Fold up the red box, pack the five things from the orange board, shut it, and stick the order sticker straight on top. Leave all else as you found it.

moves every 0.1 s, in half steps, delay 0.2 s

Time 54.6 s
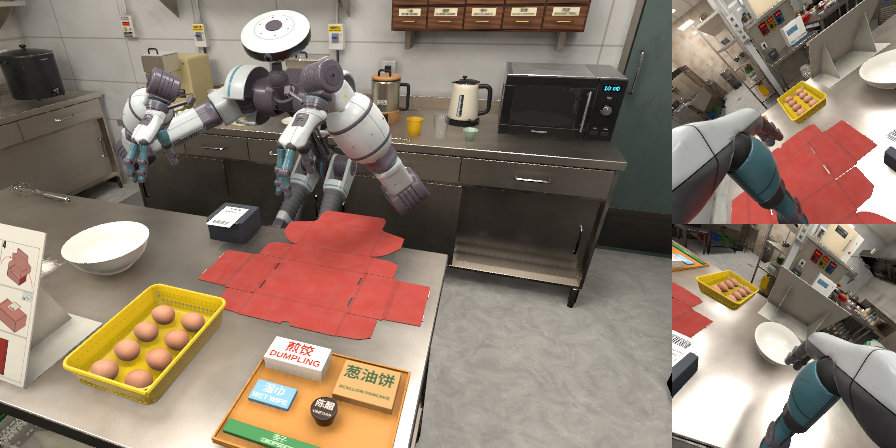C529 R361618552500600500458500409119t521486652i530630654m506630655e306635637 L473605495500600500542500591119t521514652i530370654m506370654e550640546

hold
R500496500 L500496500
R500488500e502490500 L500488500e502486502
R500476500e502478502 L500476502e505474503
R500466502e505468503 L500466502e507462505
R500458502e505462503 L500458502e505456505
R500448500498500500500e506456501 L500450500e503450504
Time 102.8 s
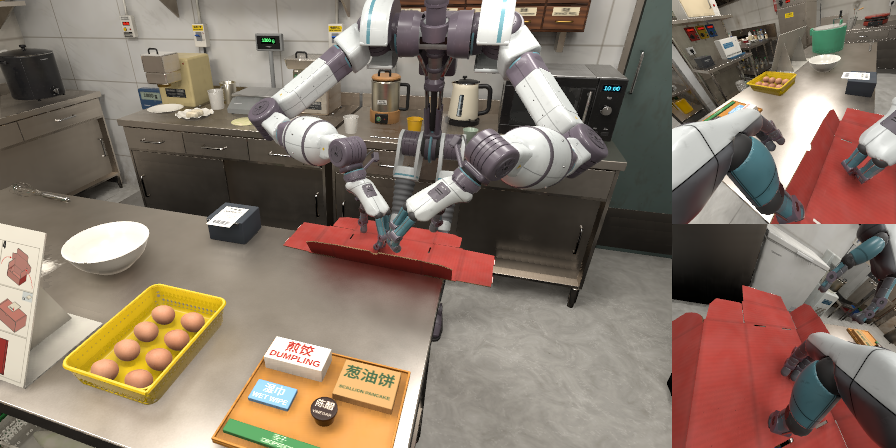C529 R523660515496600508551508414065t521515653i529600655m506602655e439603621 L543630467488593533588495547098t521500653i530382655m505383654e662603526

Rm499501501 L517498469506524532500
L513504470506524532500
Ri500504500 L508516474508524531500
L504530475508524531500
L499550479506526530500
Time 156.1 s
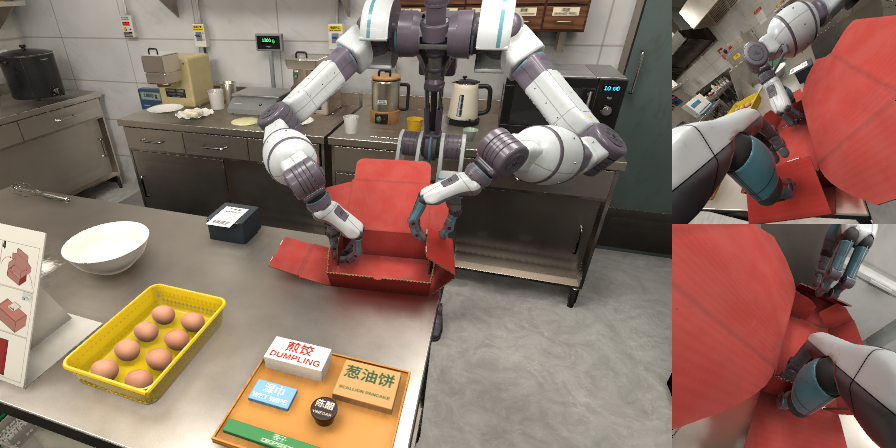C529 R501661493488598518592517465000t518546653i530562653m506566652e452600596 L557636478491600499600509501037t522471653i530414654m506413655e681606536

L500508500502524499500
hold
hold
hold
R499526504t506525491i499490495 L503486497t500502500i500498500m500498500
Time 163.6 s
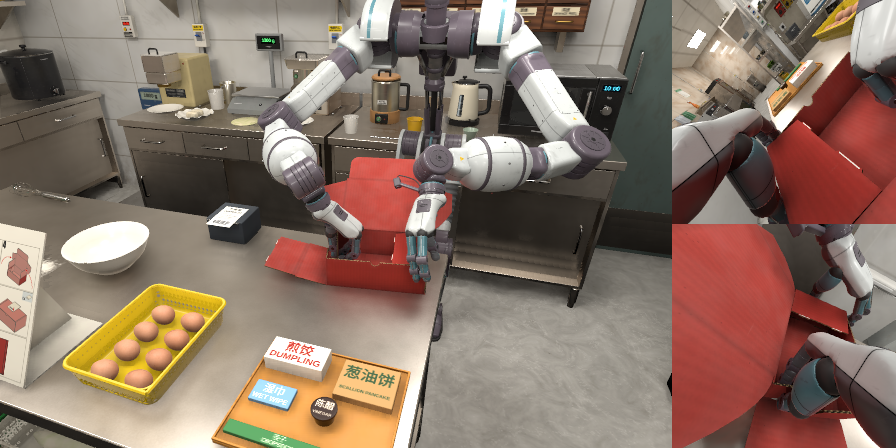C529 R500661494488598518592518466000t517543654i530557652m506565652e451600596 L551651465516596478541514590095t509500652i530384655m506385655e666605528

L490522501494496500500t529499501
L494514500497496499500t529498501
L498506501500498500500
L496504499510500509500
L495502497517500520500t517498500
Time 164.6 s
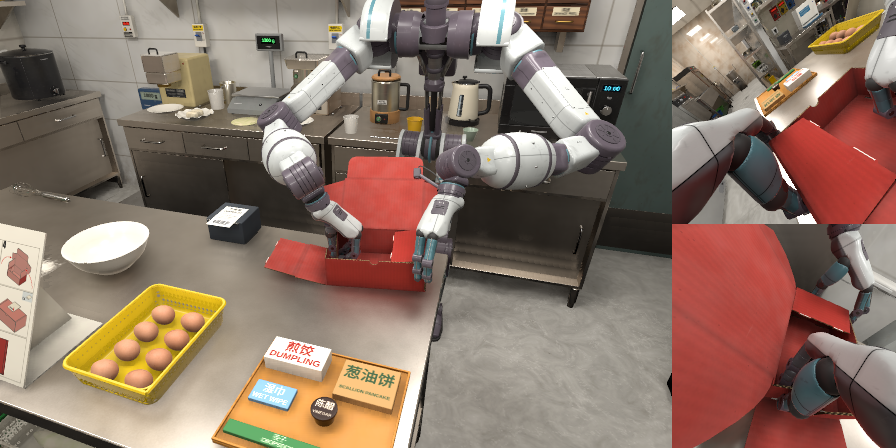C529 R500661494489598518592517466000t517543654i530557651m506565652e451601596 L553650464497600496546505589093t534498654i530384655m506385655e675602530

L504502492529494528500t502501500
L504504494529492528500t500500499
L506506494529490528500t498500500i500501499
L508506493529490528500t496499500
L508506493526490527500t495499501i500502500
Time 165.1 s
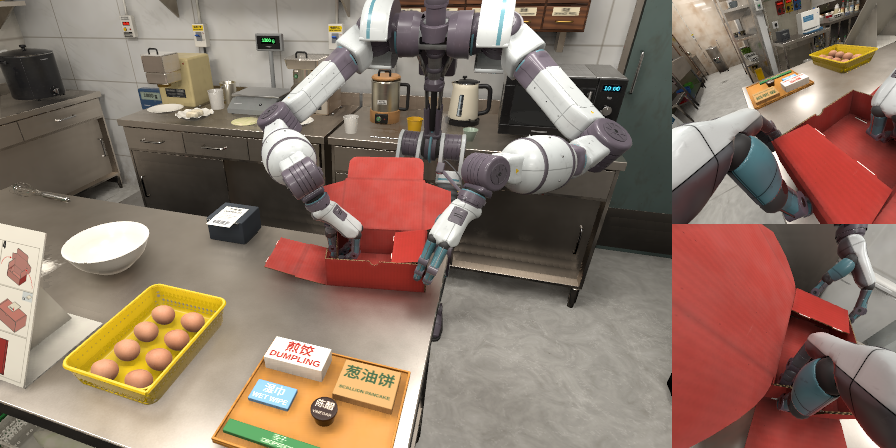C529 R500661494489598518592517466000t517543654i530557651m506565652e451601596 L553649464474595519545494589095t532500653i530384655m506385655e681602532

L504506494517494518500t493498500
Lt493499500i500503501
L499506496503500501500
hold
hold
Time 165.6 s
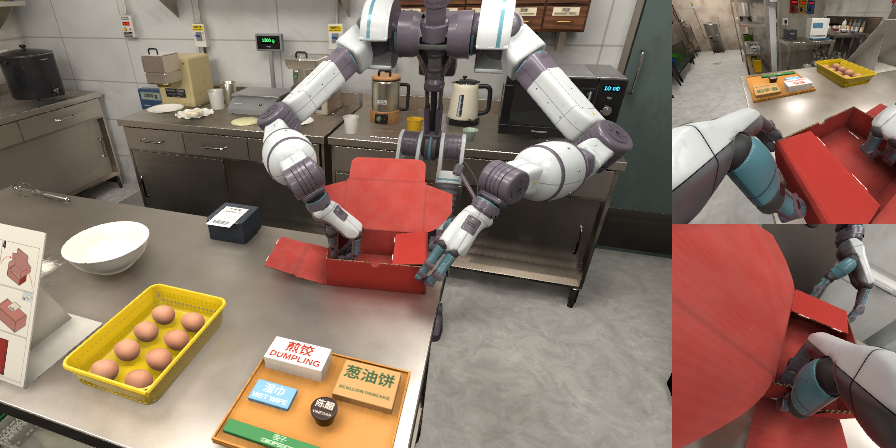C529 R500661494488598518592518466000t517543654i530557652m506565652e451600596 L554648464459586531542488590094t523499653i530383654m506385655e684604535

R499504496500500500500 L499504496i500504500
hold
hold
Rt507533487i499489494m501492497 L500502500i501502501
hold
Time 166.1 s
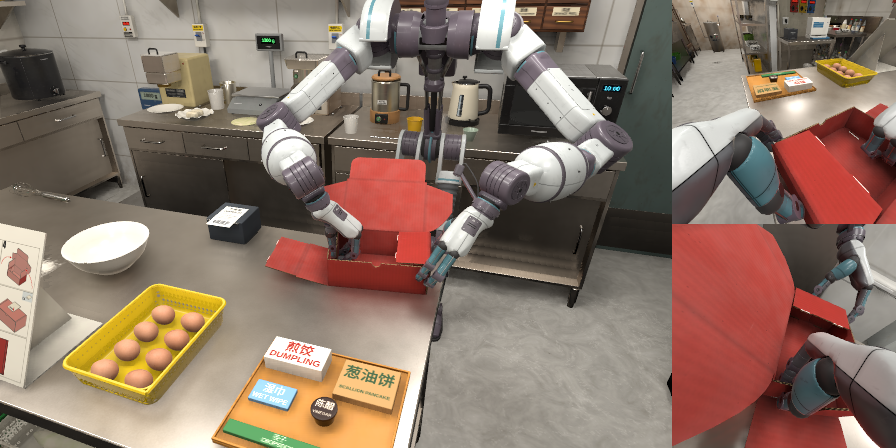C529 R500661493488598517592518466000t517544654i530558652m505566653e451600596 L554649464459586531542488590094t521500653i529386654m506385655e684604535

R504508501
R507516502504502499500 L499506503
R510524503
R512528504504502499500 L499508504
R513532506504502499500i498491495m500494498 Li500502500
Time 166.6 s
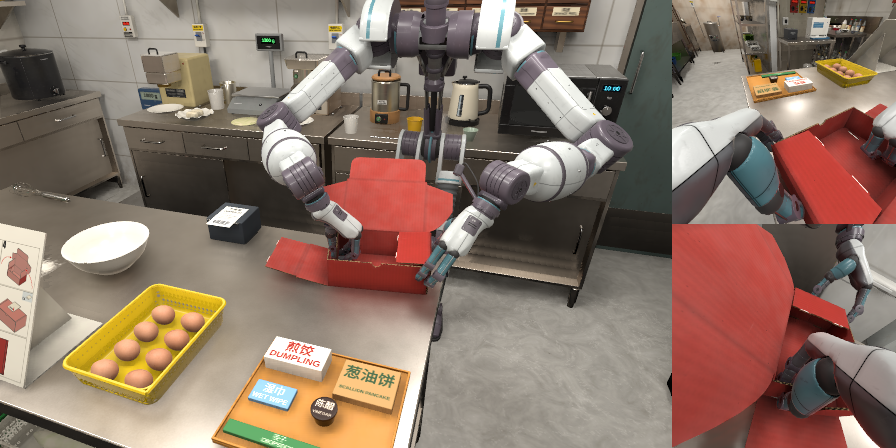C529 R500661493488598517592517466000t517544654i531558652m506565652e451600596 L554648464459586531542488590094t521500653i530385655m506385655e684604535

R511534507
Li500501500
hold
hold
hold
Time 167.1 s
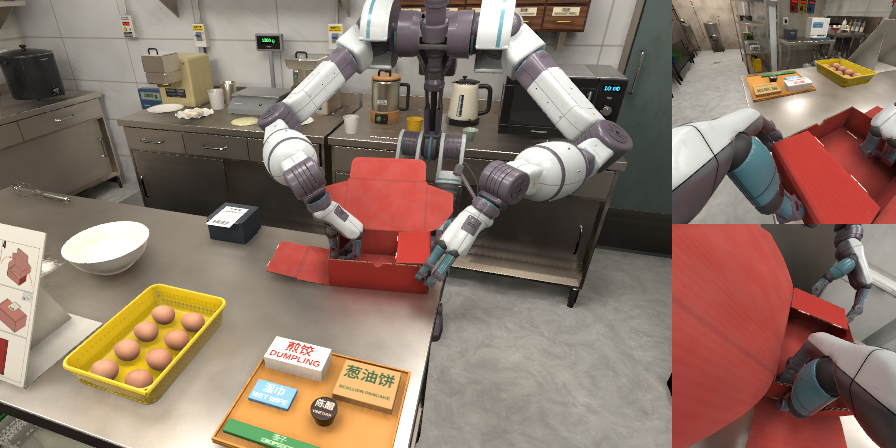C529 R501661493488598518592517465000t516543654i531557651m506565651e452601596 L554649464459586531542488590094t521500653i530385655m506385655e684604536

L505506496509492508500t502499500
L509508495516484516500i501502500
L513508496521480518500
L513506494522480520500
L511506494522482520500
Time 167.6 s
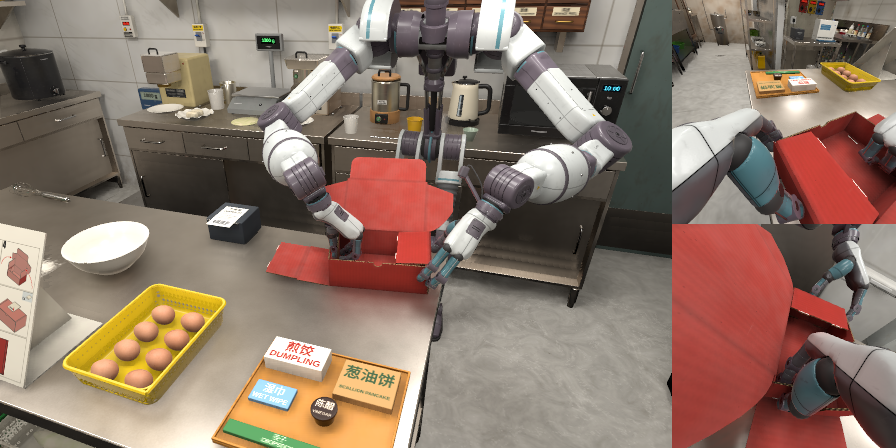C529 R501661493488598518592517465000t516543654i531557651m506565651e452601596 L555649465453582533538485591094t521499653i530385655m506385655e685605537

L509508497522484522500i499501500
L506506498522490522500
L503508497524496521500
L501504491523506511500
L500500487521516499500t501500500i499502501
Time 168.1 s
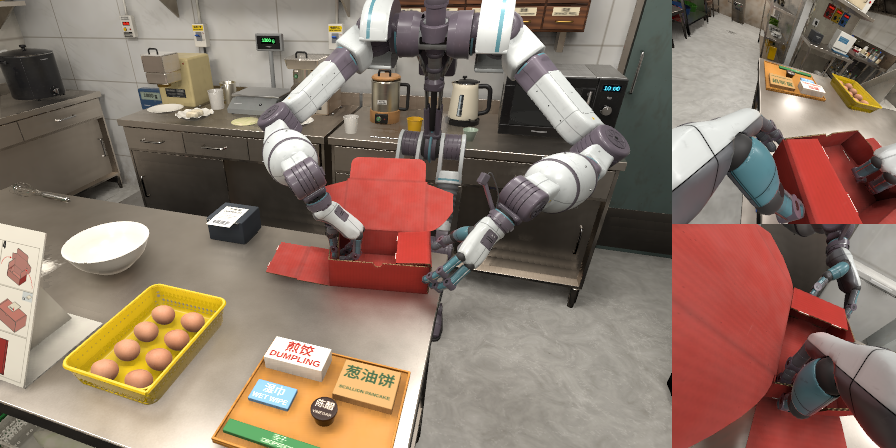C529 R501661493488598518592518465000t516543654i531557651m506565651e452601596 L556649465433562540530472591094t521499653i531384654m506385654e688610543

L496494487521518487500t500501500
L494494487522514478500t499501500i499503501
L490492489523512473500
L488492489522512471500t499500500
L485494492518508466500
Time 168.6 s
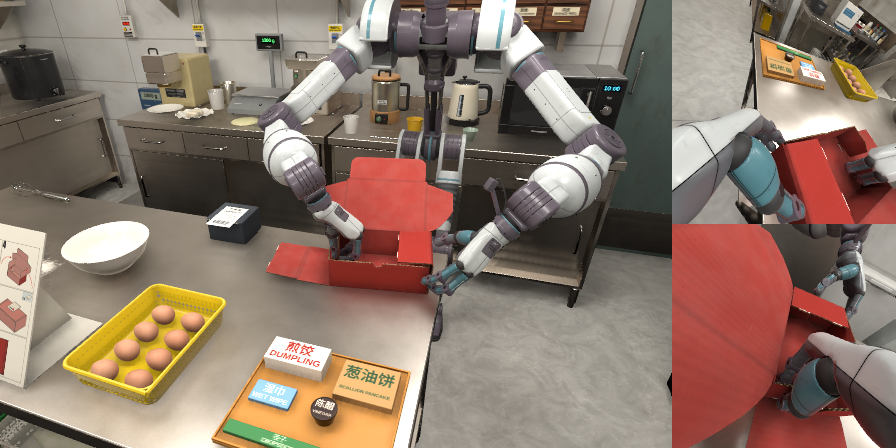C529 R501661493488598518592518465000t516543654i531557651m506565651e452601596 L557647463442557558536454581095t522500653i530385655m506384654e681607536

L482498496513502464500i500502500m501502500
L479500501507494464500e464460462
L478502503503490465500
L479502505499488465500m500503501
L480504505497488467500i500501500m500504501
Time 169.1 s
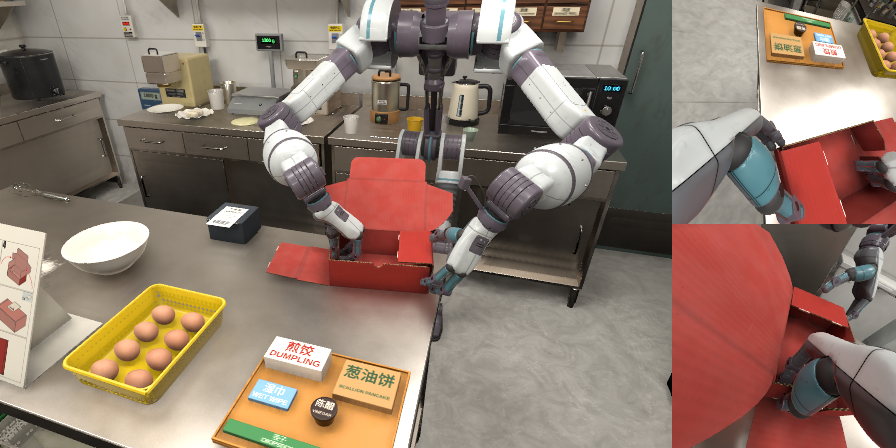C529 R501661493488598518592518465000t516543654i531556651m506565651e452601596 L554646462458564565520437575095t521500653i529386655m506383654e669598525

R506532504 L484504503499492479500
Li500500499
L498506501501500497500m500505500
Li501500500
hold
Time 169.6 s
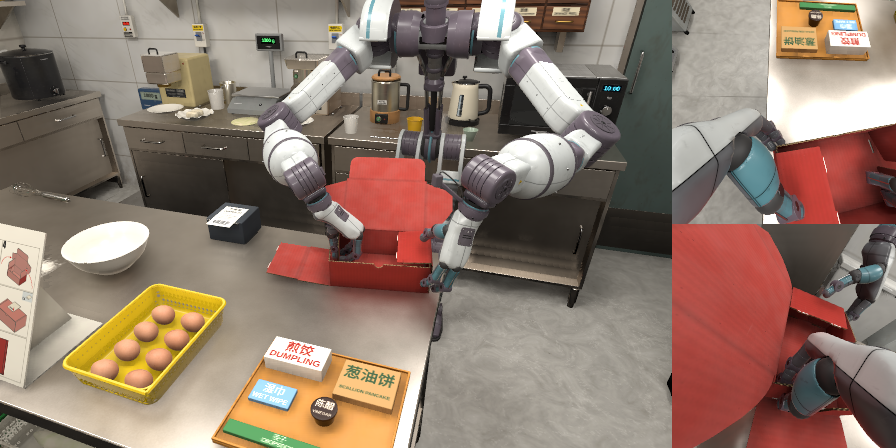C529 R501661494488598518592517465000t516543654i531556651m506565651e452601596 L551646462466571561503436577095t521500653i529385654m506383655e664593520

hold
L495508504491498499500
L493510511475494496500
L491514516466492488500
L487516517465494484500
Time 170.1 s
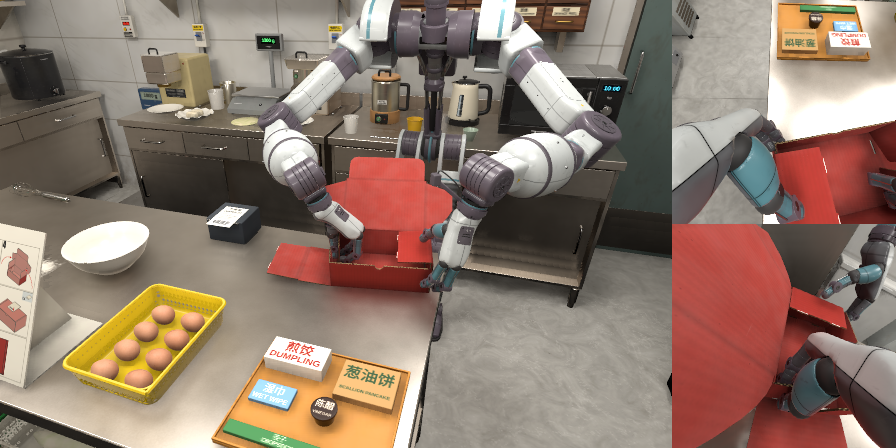C529 R501661493488598518592517465000t516543654i531556651m506565651e452601596 L551647463466575557501439580095t521500653i530384654m505385654e664593520

L486516513466498482500i499502501
L486518513466502480500
L487516511467504477500m501502500
L486514509467508477500
L486514509466512475500t498497500i500503500e482494489
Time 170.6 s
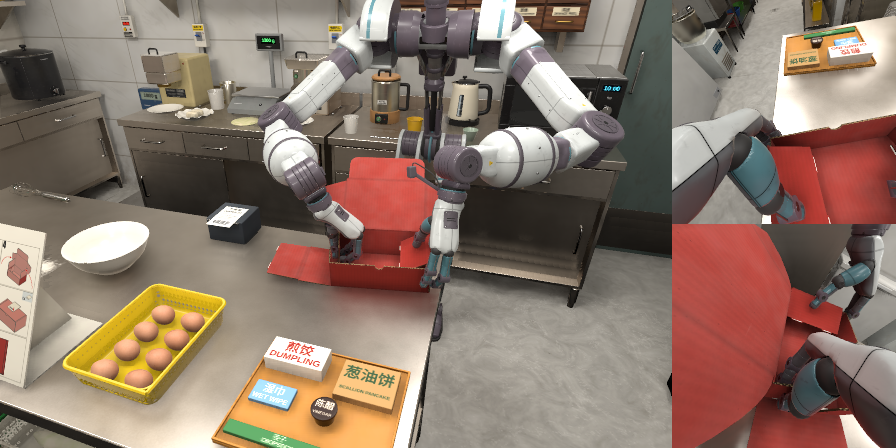C529 R501661494488598518592517465000t516543654i531556651m506565651e452601596 L549649466477592530492467594096t523501653i530384655m505386655e667594521

L489516510466514476500t496495501e482494489
L489516510465518478500t493492501e485496494
L490518514465522478500t490490501m502504500e490500497
L493522517463524477500t488487501i500504500m503505500
L496528518461524477500t486485501m503507500
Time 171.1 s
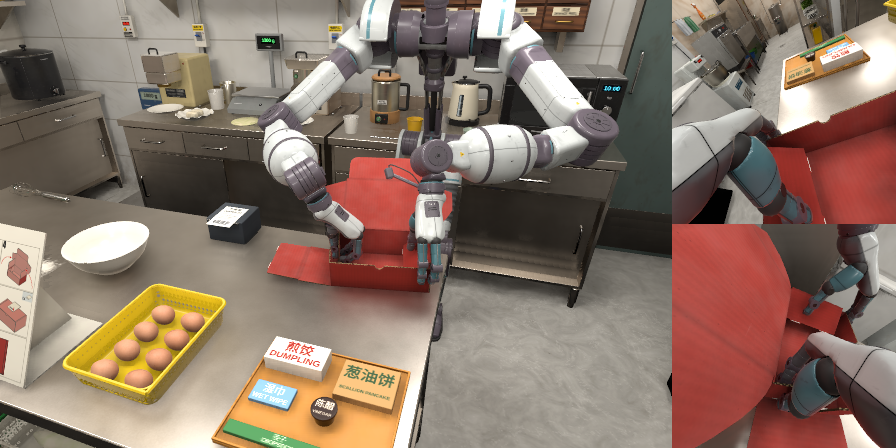C529 R501661494488598518592517465000t516543654i531556651m506565651e452601596 L547649466497600508496492600104t530507652i530383654m505382655e662592519

R503532503506502498500 L500532513466520482500t484484501m502508500
R501532502 Lt483483501i501507501m501509500
Lt481482500m501511499
Lt480480500i501510501m500512499
Lt478482500i501507502m500510499
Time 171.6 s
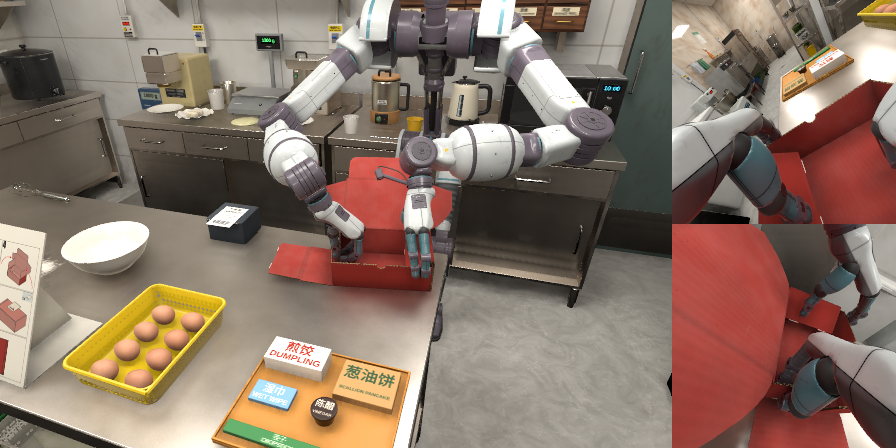C529 R501661494489598518592517465000t516544654i531556651m506565651e452601596 L546648469508600494506505600106t530506652i529381654m507380655e658591517

L508530499487504498500t476482500m500511499
L506520498492498501500t475481500i502509502
L505510496495494504500t475481499i502510502m500513499
L503502495500492506500t477482499m500513500
L508500493500484506500i501507502e501502502
L515502493497476503500t488489499i500505501m501511500e497504503
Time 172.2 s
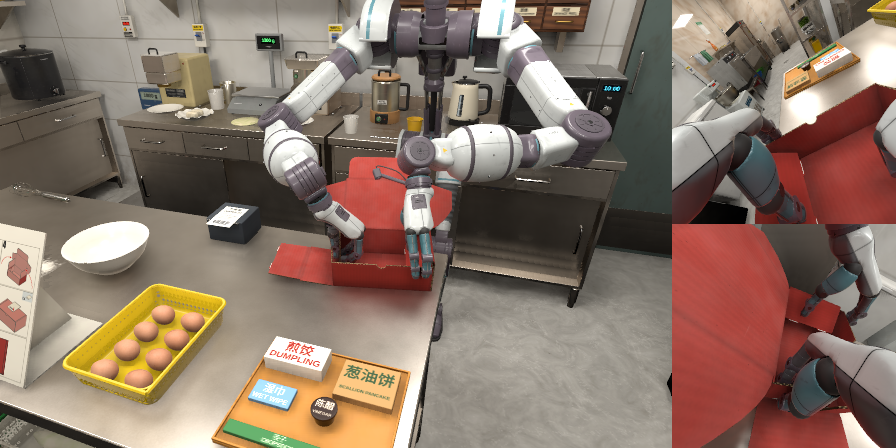C529 R502661494489598518592517465000t516544654i531556651m506566651e452601596 L545648469505600497499503600099t520500653i530382654m506380654e657592518

L521506493494468502500t492495499i500500501m501507500e494510506
L523508494494466502500t495495499i499496499m500507500e492514507
L520510497494474500500t502498501i499495499m499506500
L512510504495486497500t507500501i499493499m498506500
L504510505t513502501i500498499m498501500
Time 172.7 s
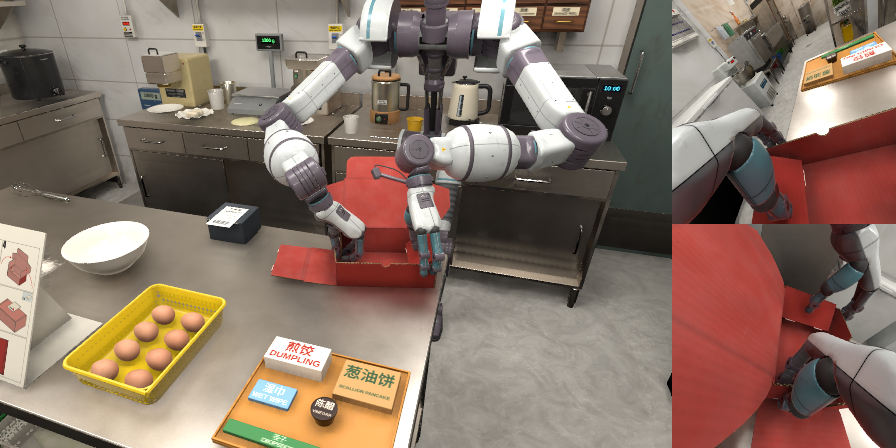C529 R502661494489598518592517466000t516544654i531556651m506566651e452601596 L548647468500600499474501597087t506493652i531387656m508386654e655594518

L499510503497504499500t513506501i500499500
L496508501497506499500t509499501i500505500m499502500
Lt504491501i500508501m499505500
Lt502486501i500509501m500506500
Lt501491501
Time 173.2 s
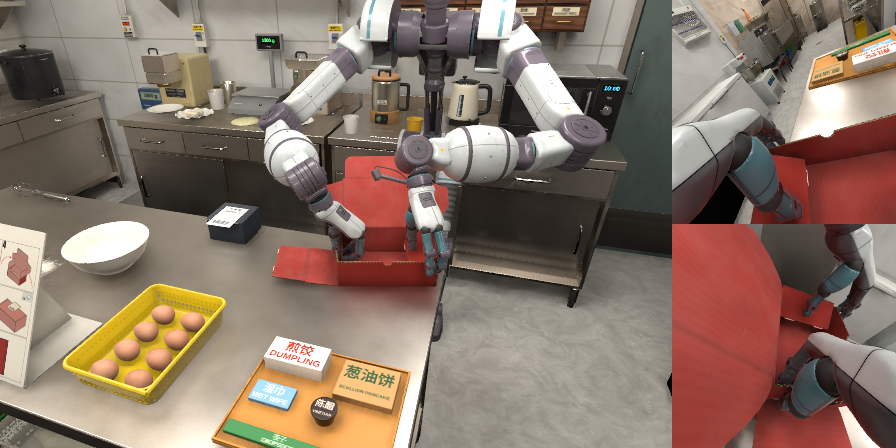C529 R502661494489598518593517466000t515544654i531556650m506567651e452601596 L549647469501600497470503595093t519498654i530383655m506387654e655595519

Lt500496500i500503500m500505500
Lm500505499
Lt499501499i500500499
L501506496500504500500t499504499i500497499m500501500
L504506492t499507499i500496499m500498500
